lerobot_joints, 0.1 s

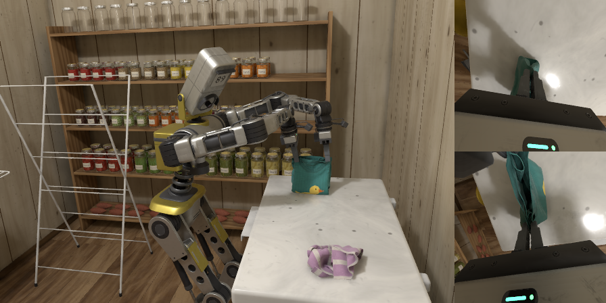R joints 104 -12 -91 72 -87 83 -102, 417 168 998, 21 10 -97, 14 -99 -7, 5. L joints 108 38 -102 82 -78 81 51, 543 190 1001, 15 -9 -98, 14 -98 11, 5. Torso joints 369. Base. Camera 724 -1401 1535, -35 89 -30, 93 36 -4
{"right_j1.pos": 104.5, "right_j2.pos": -12.5, "right_j3.pos": -91.0, "right_j4.pos": 72.4, "right_j5.pos": -87.1, "right_j6.pos": 83.4, "right_j7.pos": -102.2, "right_grip.pos": 5, "left_j1.pos": 108.3, "left_j2.pos": 37.7, "left_j3.pos": -102.3, "left_j4.pos": 81.6, "left_j5.pos": -77.7, "left_j6.pos": 81.4, "left_j7.pos": 51.3, "left_grip.pos": 4, "t1.pos": 368.5, "forward.pos": 0.0, "left.pos": 0.0, "turn_left.pos": 0.0}

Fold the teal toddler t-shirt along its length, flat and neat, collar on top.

{"right_j1.pos": 106.3, "right_j2.pos": -10.4, "right_j3.pos": -90.1, "right_j4.pos": 73.7, "right_j5.pos": -85.7, "right_j6.pos": 86.1, "right_j7.pos": -103.2, "right_grip.pos": 0, "left_j1.pos": 110.5, "left_j2.pos": 33.8, "left_j3.pos": -103.1, "left_j4.pos": 79.2, "left_j5.pos": -76.2, "left_j6.pos": 82.9, "left_j7.pos": 52.5, "left_grip.pos": 6, "t1.pos": 369.0, "forward.pos": 0.0, "left.pos": 0.0, "turn_left.pos": 0.0}
